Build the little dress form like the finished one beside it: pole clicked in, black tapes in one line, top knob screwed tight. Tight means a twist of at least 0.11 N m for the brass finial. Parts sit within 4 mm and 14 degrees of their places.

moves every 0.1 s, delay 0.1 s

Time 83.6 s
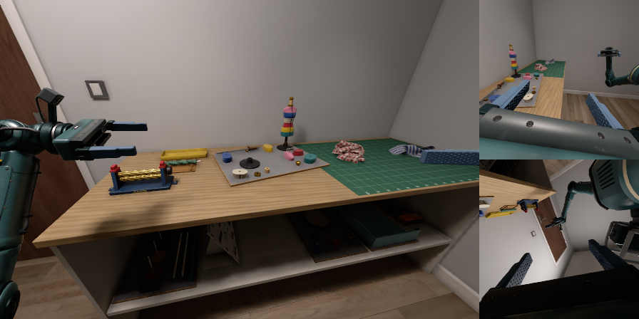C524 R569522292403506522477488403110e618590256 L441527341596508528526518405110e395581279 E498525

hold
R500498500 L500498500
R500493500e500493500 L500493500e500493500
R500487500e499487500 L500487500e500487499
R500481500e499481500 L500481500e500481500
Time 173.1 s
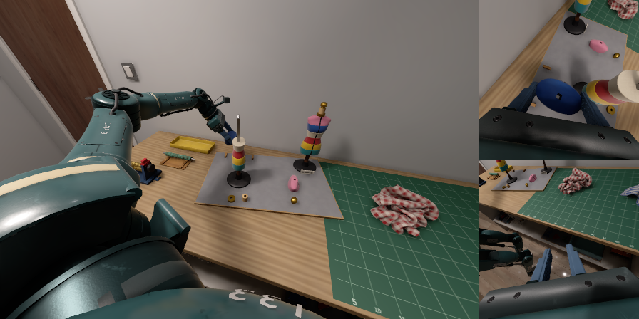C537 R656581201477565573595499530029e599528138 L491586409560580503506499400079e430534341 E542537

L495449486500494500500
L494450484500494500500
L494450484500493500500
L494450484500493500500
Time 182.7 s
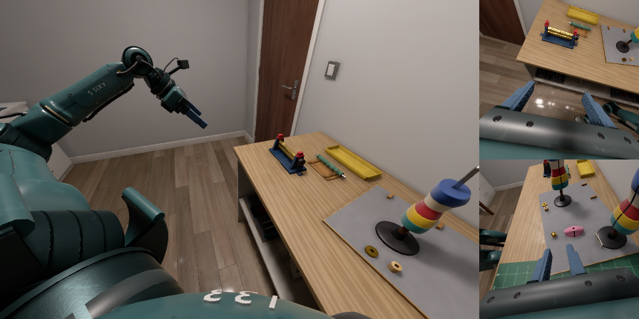C537 R658581238461565565586499552029e618528164 L452555372556578528547498412092e385541298 E528537

E357501
E351501
E357501
E375501
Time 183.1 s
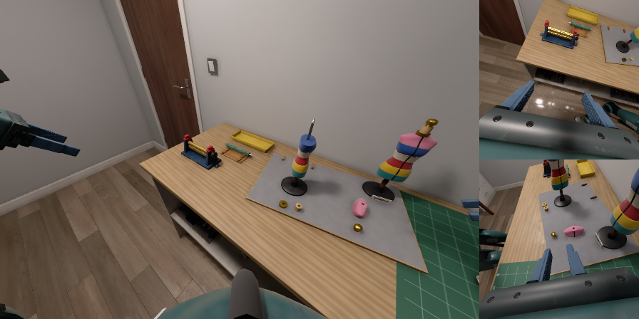C537 R623581328430565530540499592029e633527244 L377555317529578555590498456092e366541218 E493538

E403500
E438500
hold
hold
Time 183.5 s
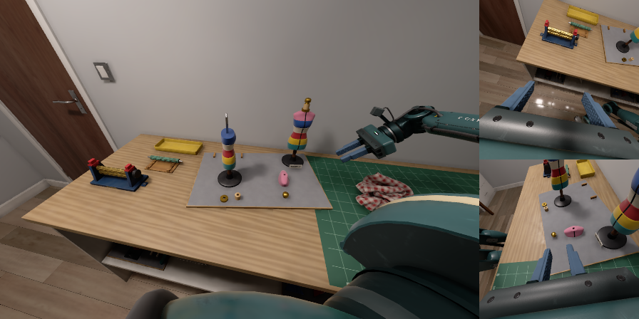C537 R583581363424565505507499600029e620527287 L355555270509578562599498488092e377541173 E473538

hold
hold
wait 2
R497503501505494500540
R494506502510488499540
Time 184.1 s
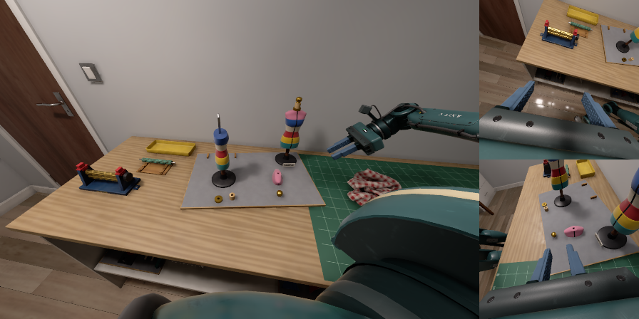C537 R581581364424565504504498600029e619528290 L354555268508578562599498490092e378541172 E472538

R493507503513486499540
R493507503513486499540
R494507502512487499540
R493507502512486499540
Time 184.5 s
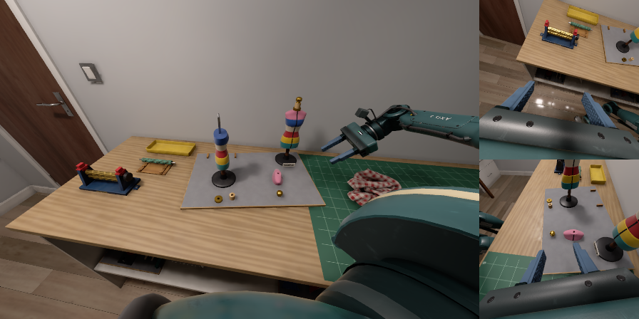C537 R578584365425566501486483597058e619531292 L354555268508578562599498490092e378541172 E472538

R493507503513486499540
R493506503513486500500
R494506503512487499500
R493507502512487499500
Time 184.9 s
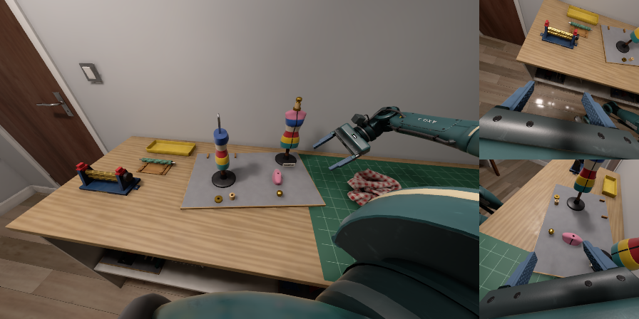C537 R575587367426567497464463586098e618535295 L354555268508578562599498490092e378541172 E472538

R493508502512486499500
R494507503513486499500
R494507503513487499500
R493507503512487499500
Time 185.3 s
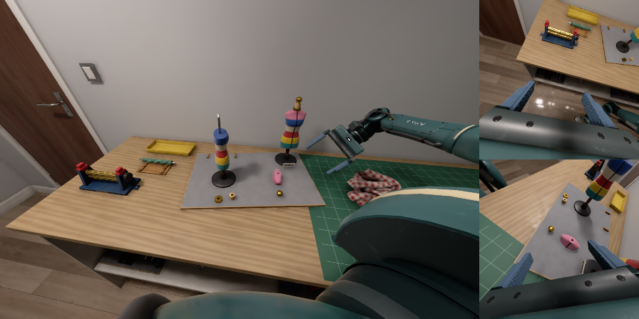C537 R573590368428569494448451570107e617538297 L354555268508578562599498490092e378541172 E472538

R493507503512486499500
R494507503512486499500
R494507503512486499500
R493507503513486500500
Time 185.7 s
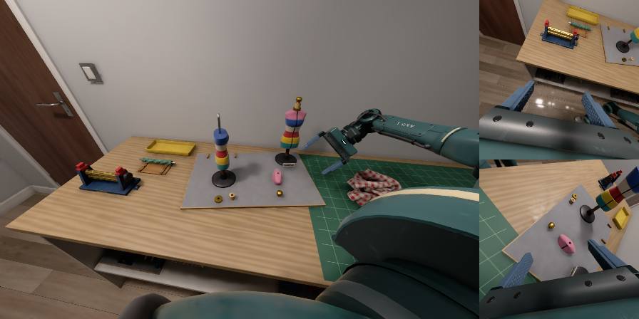C537 R569593369431572492434440545107e615541300 L354555268508578562599498490092e378541172 E472538

R493507503513487500500
R494507503512487499500
R494507503512486499500
R494507503512486499500
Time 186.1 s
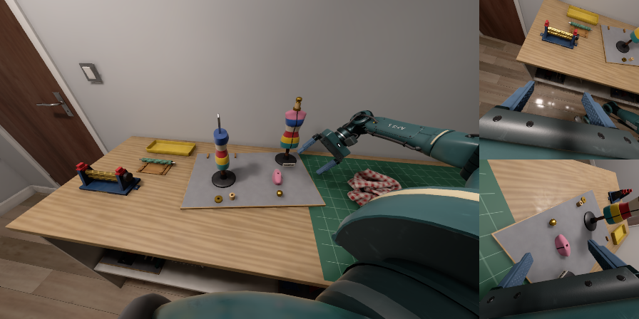C537 R567596370433573492427435522107e614543301 L354555268508578562599498490092e378541172 E472538

R493508503512487499500
R493507503513487499500
R494507503513486499500
R494507503512486499500
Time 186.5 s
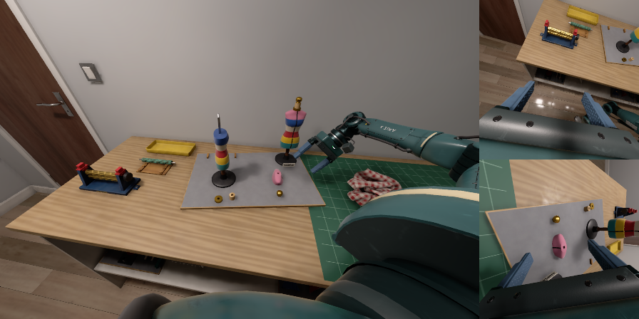C537 R564599372436576492424436490107e613545303 L354555268508578562599498490092e378541172 E472538

R494507504512487499500
R493507504512487499500
R493507503512486499500
R493507503513486500500
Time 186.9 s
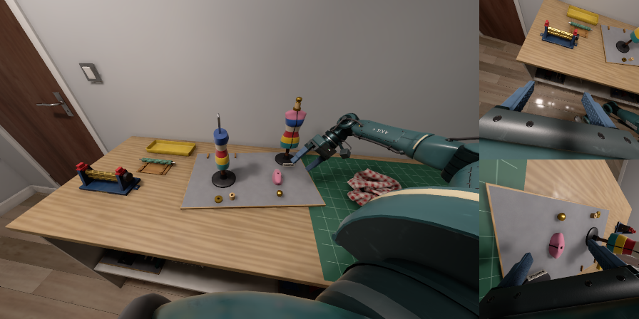C537 R561602373439579493427440467107e612547305 L354555268508578562599498490092e378541172 E472538

R494507504513486500500
R494507503512486499500
R493507504512487499500
R493507504512487499500
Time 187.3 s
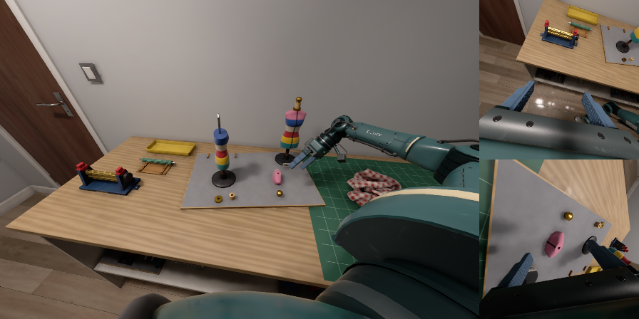C537 R558606375441581495438451439107e610549306 L354555268508578562599498490092e378541172 E472538

R494507503512487499500
R494507503513486499500
R493507503513486499500
R493507504512487499500
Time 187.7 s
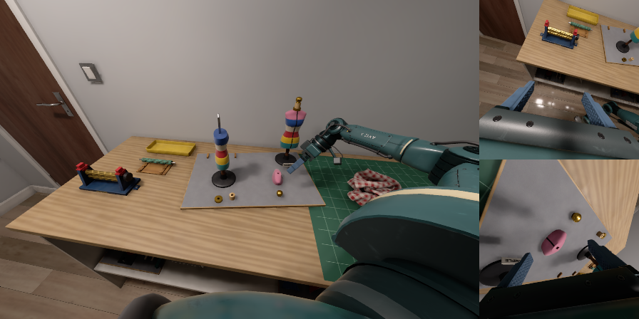C537 R555609376443582499452466419107e610551307 L354555268508578562599498490092e378541172 E472538

R493507504512487499500
R493507504512486500500
R494507504512486499500
R494507504512487499500
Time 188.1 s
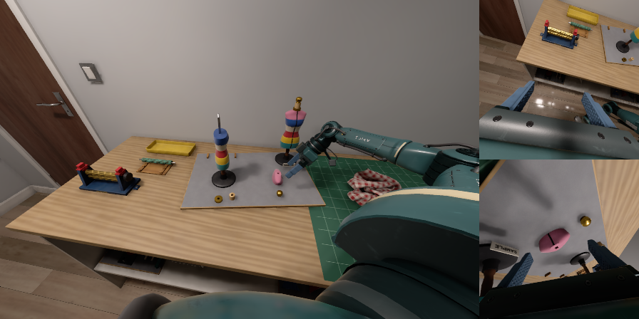C537 R552612378444583502470482406107e608553308 L354555268508578562599498490092e378541172 E472538

R493506504513487499500
R493506503512487500500
R496504502507492500500
hold
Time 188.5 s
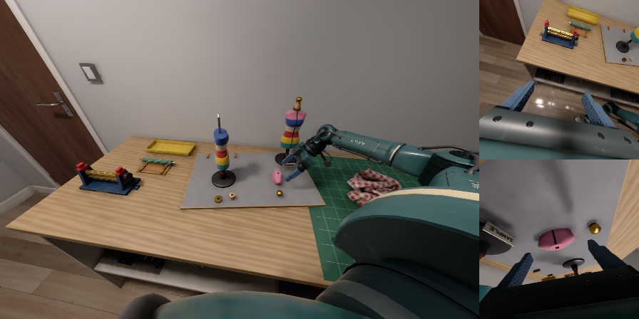C537 R549615379444583506489499401107e608554308 L354555268508578562599498490092e378541172 E472538

hold
R500499500500500500500
R499501500
R497507502500501500500
R494515504500502499500
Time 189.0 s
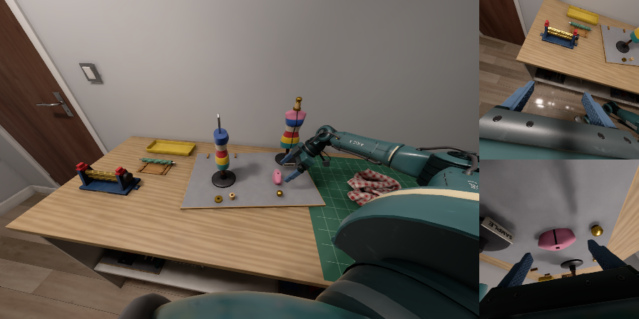C537 R549615380444583506490500401107e608554308 L354555268508578562599498490092e378541172 E472538

R492518504
R490517503500501500500e494506504
R490516501
R490514501
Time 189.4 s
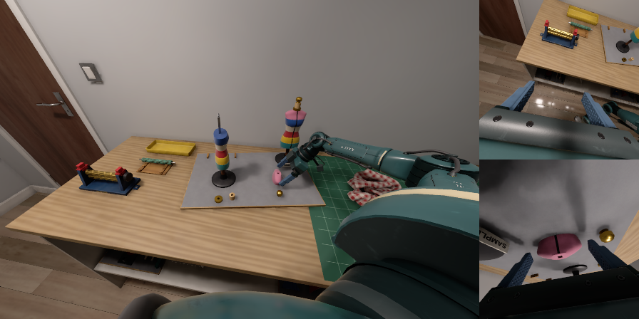C537 R545623381445583507488500401107e604558311 L354555268508578562599498490092e378541172 E472538

R494510501
hold
hold
R500499499500500500478
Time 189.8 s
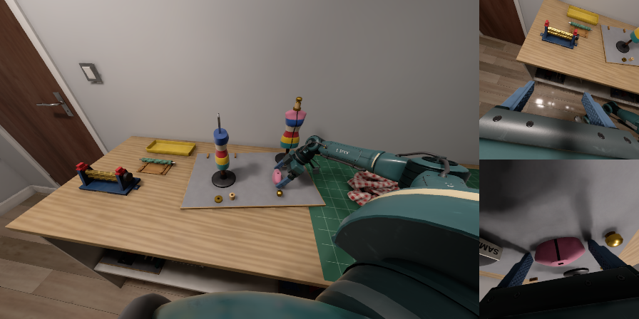C537 R543626382445583507488500401107e603560312 L354555268508578562599498490092e378541172 E472538

hold
R500500500
hold
hold
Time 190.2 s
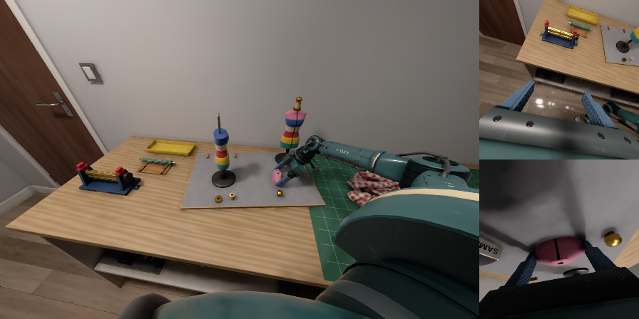C537 R543626381445583507488500401088e603560312 L354555268508578562599498490092e378541172 E472538

hold
R500500500500500500496
R500498500
R499486500
R498471500
R492460500500498500500
R485454500500497500500
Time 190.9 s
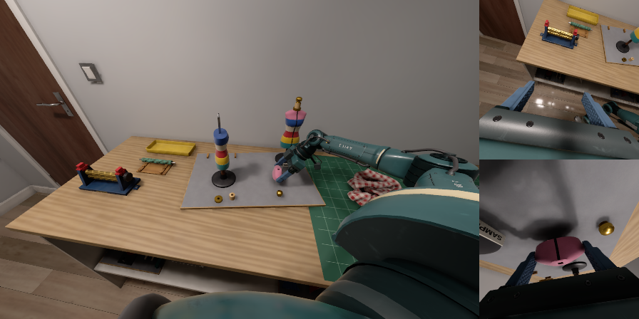C537 R542615381445583507489500401088e604556311 L354555268508578562599498490092e378541172 E472538

R477454500500496500500
R473455499500495500500
R471456499500495500500
R472456499500495500500
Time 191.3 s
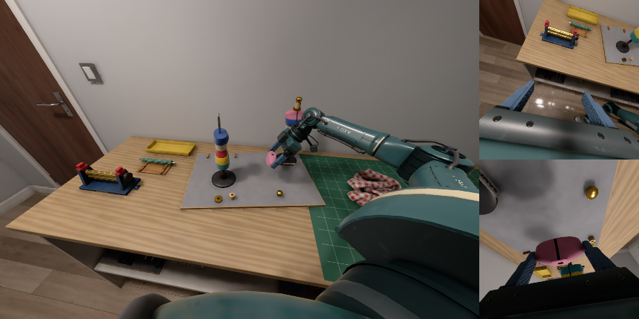C537 R532597381445583504494500400088e602555314 L354555268508578562599498490092e378541172 E472538

R472456499500495500500
R472455500500495500500
R471456500500495500500
R471456499500495500500
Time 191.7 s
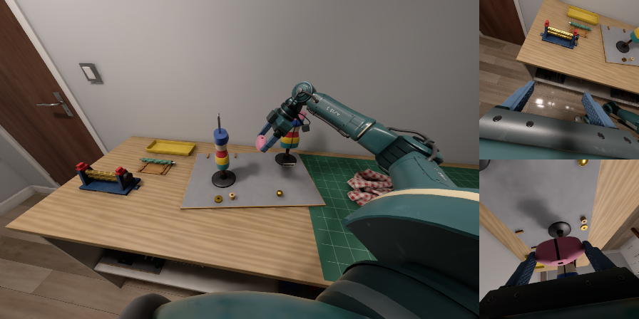C537 R520578381445583499502500400088e594553322 L354555268508578562599498490092e378541172 E472538

R472456499500495500500
R472456500500495501500
R472457500500495501500
R473460499500496500500
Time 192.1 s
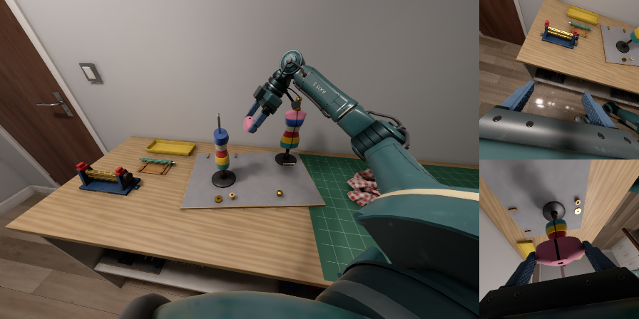C537 R506556381445583494510500401088e577546332 L354555268508578562599498490092e378541172 E472538

R478466499500496500500
R483475500500497500500
R491486500
hold
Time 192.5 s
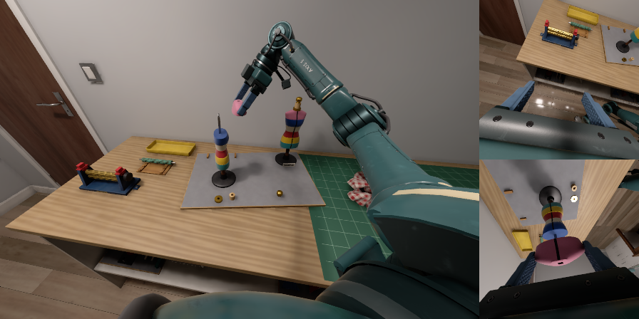C537 R498545380445583492514499401088e568540335 L354555268508578562599498490092e378541172 E472538

hold
hold
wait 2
R500500501
hold
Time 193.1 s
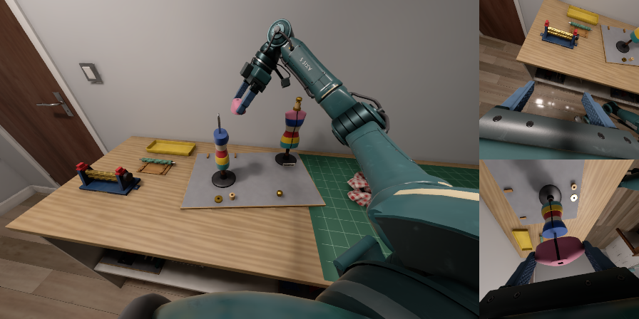C537 R498545380445583492514500401088e568540335 L354555268508578562599498490092e378541172 E472538

R499500501
hold
hold
hold
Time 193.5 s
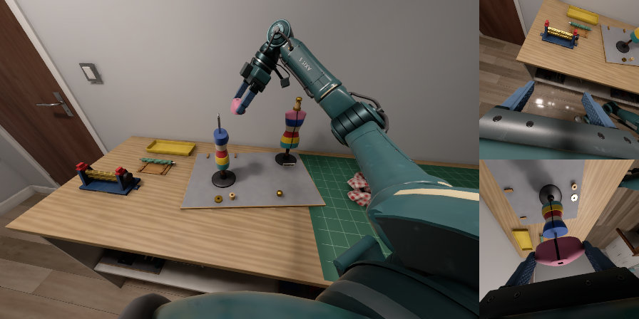C537 R498545381445583492514500401088e568540335 L354555268508578562599498490092e378541172 E472538

R492500500
R483500500
R479501500
R480502500
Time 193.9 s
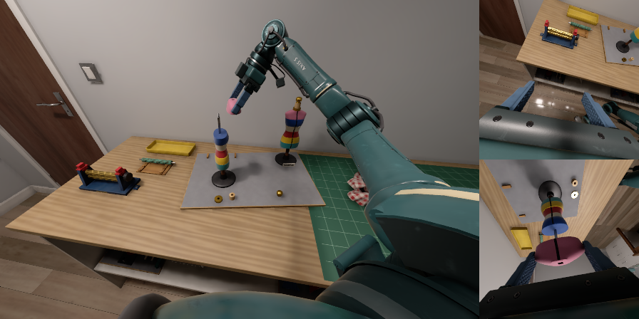C537 R492545381445583492514500401088e563539336 L354555268508578562599498490092e378541172 E472538

R481502500
R481501501501501501500
R484502500
R488503500
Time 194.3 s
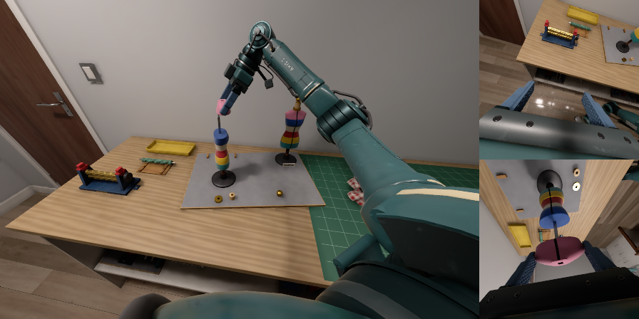C537 R485546381445583493514501401088e559539337 L354555268508578562599498490092e378541172 E472538

R492502500
R496502500
R499503500
R500506500
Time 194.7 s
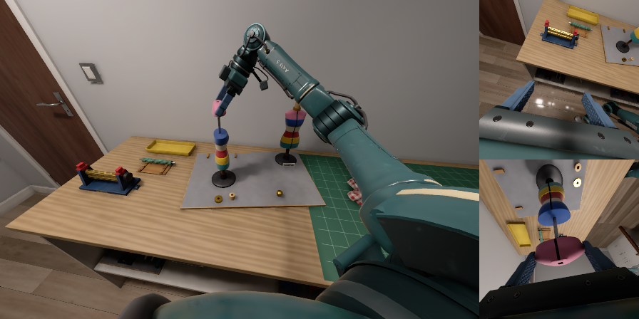C537 R482547381444583493514501401088e557539337 L354555268508578562599498490092e378541172 E472538

R500508500
R500509500
R500508500
R500509500
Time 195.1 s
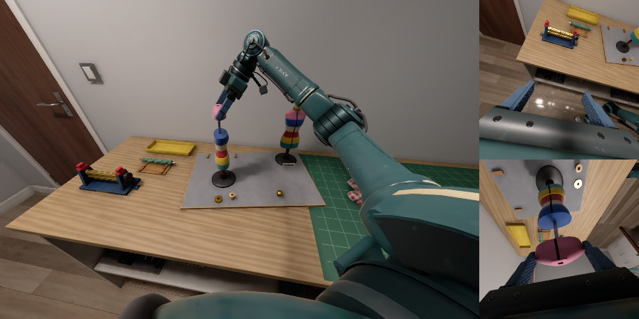C537 R482551381445583493514501401088e558541337 L354555268508578562599498490092e378541172 E472538

R500509500
R500508500
R500505500
hold
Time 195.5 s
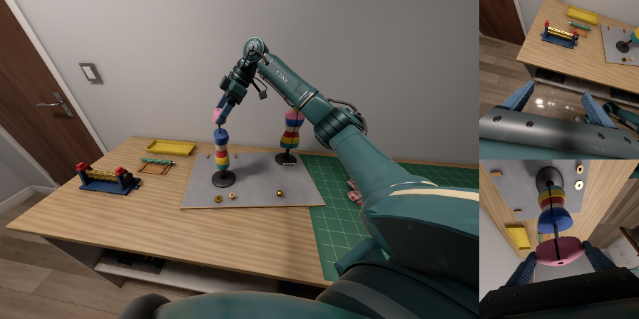C537 R482554381445583493514501401088e559543337 L354555268508578562599498490092e378541172 E472538

hold
hold
R501512500
R500524500
R500526500
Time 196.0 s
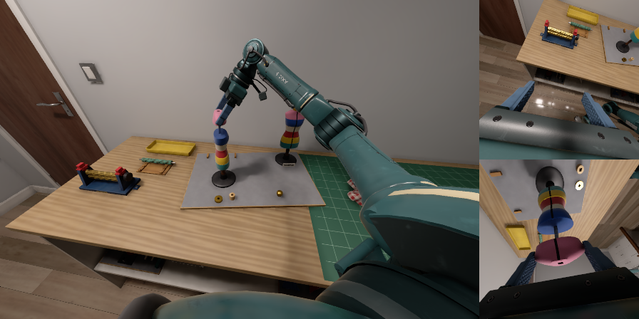C537 R482556381445583493514501401088e560544336 L354555268508578562599498490092e378541172 E472538

R500520500
R501514500
R501510500
R500506500
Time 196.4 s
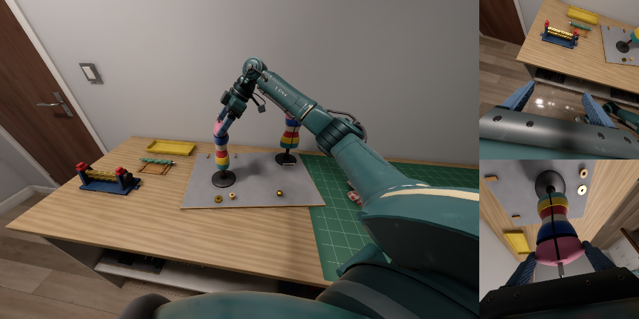C537 R482565381445583493514501401088e562549336 L354555268508578562599498490092e378541172 E472538

hold
hold
R500500500500500500513
hold
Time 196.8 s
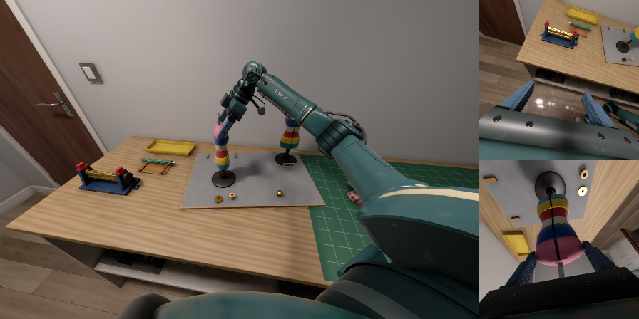C537 R482567381445583493514501401088e562550336 L354555268508578562599498490092e378541172 E472538

hold
hold
hold
hold
R508489502
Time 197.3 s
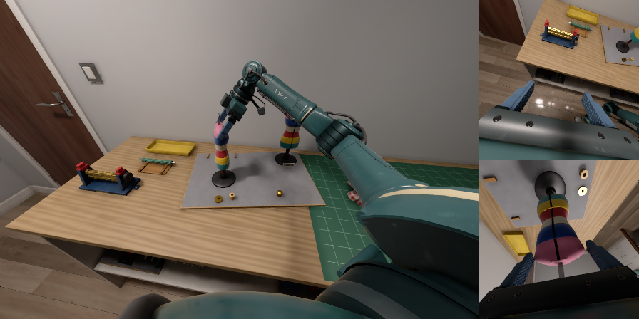C537 R482567381445583493514501401101e562550336 L354555268508578562599498490092e378541172 E472538

R516478502500500500460
R525477497500502500460
R528487490500505499460
R526508483500509499462
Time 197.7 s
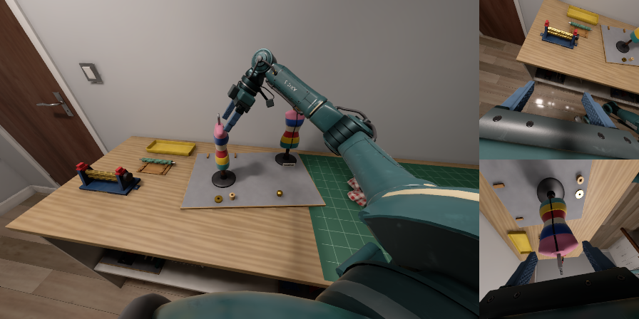C537 R492559380445583495510501400078e569547334 L354555268508578562599498490092e378541172 E472538

R520528477499511500500
R517539474499512500500
R515540474499512500500
R510541474499513500500e535506478
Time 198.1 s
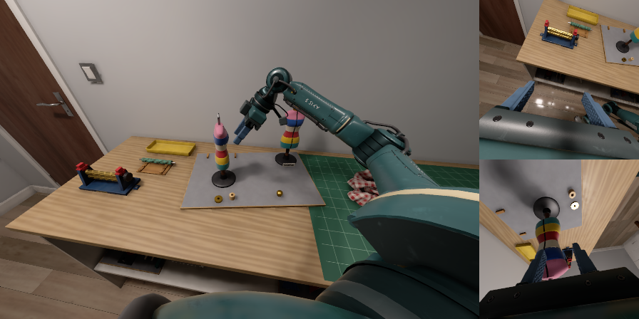C537 R499573369445583505492500400049e587554326 L354555268508578562599498490092e378541172 E472538

R504542474499513500500
R497542475500513500500
R490543476500513500500
R484541478499512500500
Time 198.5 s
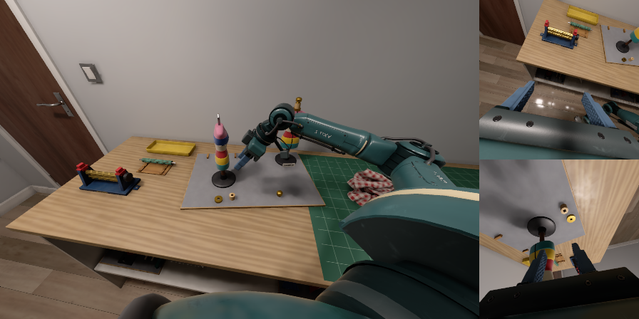C537 R499592359447583516472501404049e596557319 L354555268508578562599498490092e378541172 E472538

R479540480499512500500
R477538482499512500500
R477536483499512500500
R480530486500510500500
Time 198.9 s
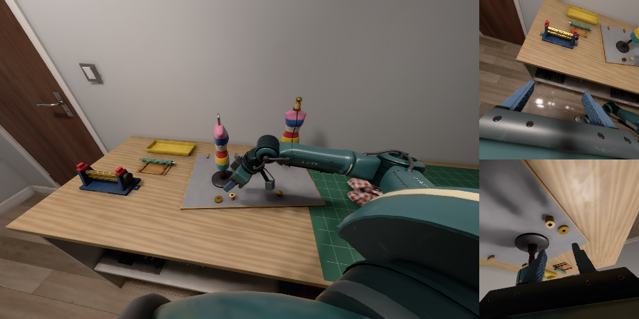C537 R490607351450584523458500409049e592563320 L354555268508578562599498490092e378541172 E472538

R485523489500508500500
R492512494
hold
R500500501
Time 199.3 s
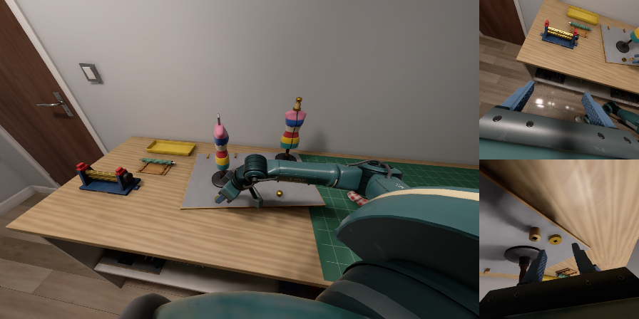C537 R485615348453584527450500414049e585571321 L354555268508578562599498490092e378541172 E472538

hold
R499501501
R497508505501501499500
R495515509
R492518510500501499500
R491519509
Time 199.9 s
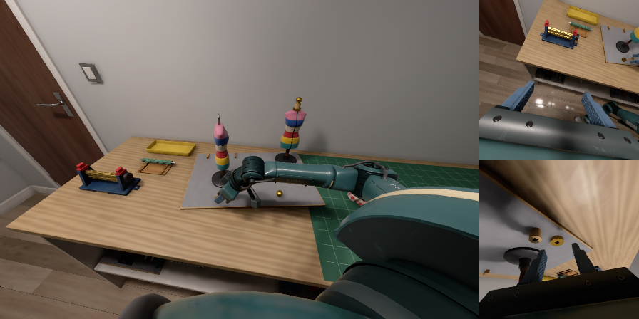C537 R483620350454584529449501414049e582574321 L354555268508578562599498490092e378541172 E472538

R490519507
R491517506
R494510503
hold
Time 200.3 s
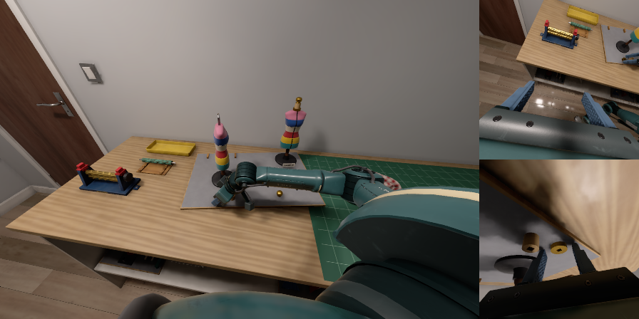C537 R479627353454584529448501414049e578577322 L354555268508578562599498490092e378541172 E472538

hold
R500503500500500499478
hold
hold
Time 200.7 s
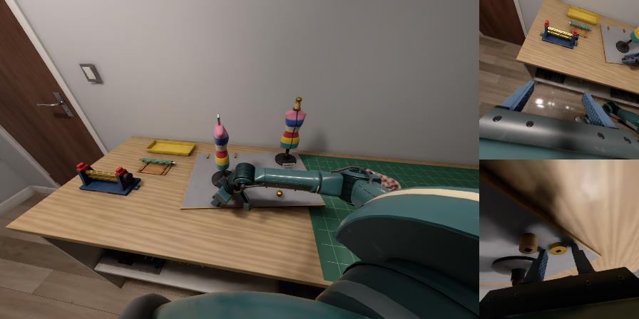C537 R479627353454584529449501414037e578577322 L354555268508578562599498490092e378541172 E472538

hold
hold
hold
R502503501500500500495
hold
